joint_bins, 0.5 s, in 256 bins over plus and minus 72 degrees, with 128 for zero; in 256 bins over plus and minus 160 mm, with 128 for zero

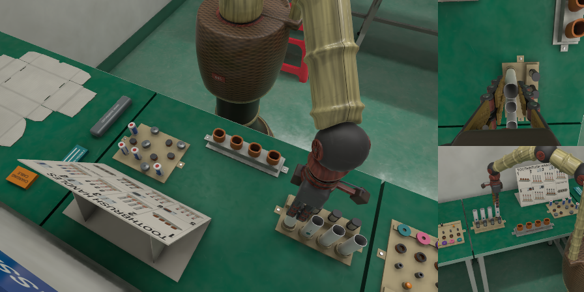R joints -39 43 23 60 0 53 126, 601 470 153, 0 0 -100, -100 -6 0, 24. Torso joints 298. Base. Camera 895 424 787, -47 -29 -84, -50 86 -2

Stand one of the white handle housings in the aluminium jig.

134 101 137 154 128 121 122 26 128 128 128 128
